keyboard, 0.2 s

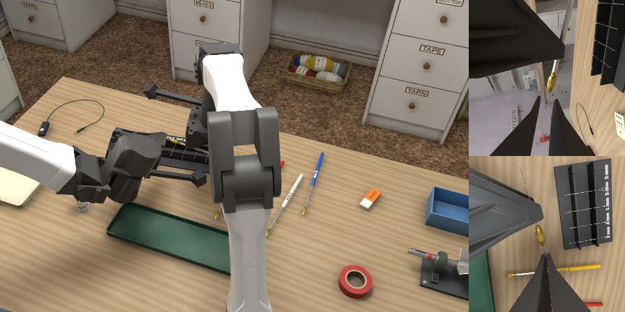R -78 713 734, -12 98 13, 15 -11 98, 3. L -134 702 735, 3 19 98, -34 93 -17, 15. Camera 1642, 2 71 70, 100 -2 0

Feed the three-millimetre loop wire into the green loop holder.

R> a1 x3 L> d1 f1 s1 z11
